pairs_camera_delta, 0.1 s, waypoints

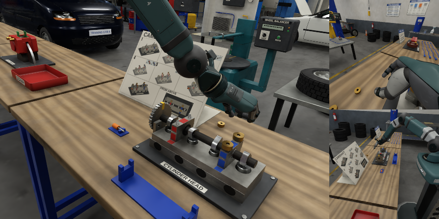R 213 19 656, 24 52 82, 85 29 -44, 21, tips 15 22 124, 15 72 125, 6 43 74. Base. Camera 1279, 7 -89 -45

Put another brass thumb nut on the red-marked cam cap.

position x=+10 y=+8 z=+29 rotation rx=+0.1 ry=-0.9 rz=-0.8 grip=+1 thumb thumb_x=+0 thumb_y=+0 thumb_z=+0 index index_x=-1 index_y=+0 index_z=+0 middle middle_x=+0 middle_y=+0 middle_z=-1 | base forward=+0 left=+0 turn_left=+0.0
